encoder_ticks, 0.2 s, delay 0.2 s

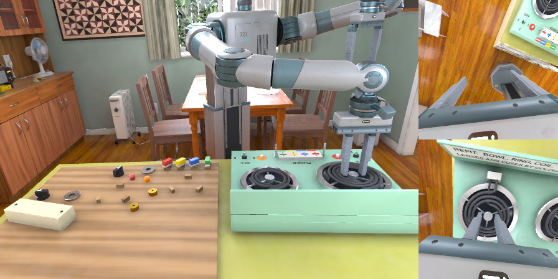R joints 82 17 -86 64 -98 87 79, 746 -104 98, 1 0 -100, -53 -85 -1, 37. L joints 109 55 -86 126 -69 99 -107, 459 263 329, 0 0 -100, 0 -100 0, 128. Torso joints 778. Base. Camera 1165 -752 507, -82 40 -40, 46 89 -5
2982,2237,1064,2777,934,3040,2948,37,3291,2669,1068,3479,1258,3175,833,128,778,0,0,2048

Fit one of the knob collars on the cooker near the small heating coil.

3000,2304,1074,2872,948,3065,2979,37,3292,2668,1068,3479,1258,3175,834,128,778,0,0,2048
